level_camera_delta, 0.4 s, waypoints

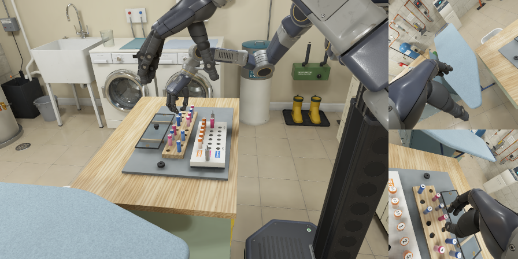R -82 476 986, 1 100 0, -83 1 -56, 21, tips 15 28 125, 24 64 125, 6 65 125, -10 40 65, -22 39 59. L -31 155 465, 0 100 0, 99 0 -15, 96, tips 15 12 123, 21 -106 124, 4 -106 125, -13 -107 122, -28 -104 102. Base. Camera 627, -2 50 86, 100 5 0

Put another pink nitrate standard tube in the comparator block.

R472560496500506501500t500500500i500500500m500500500r500500501l500500500 L500500500 B500500500
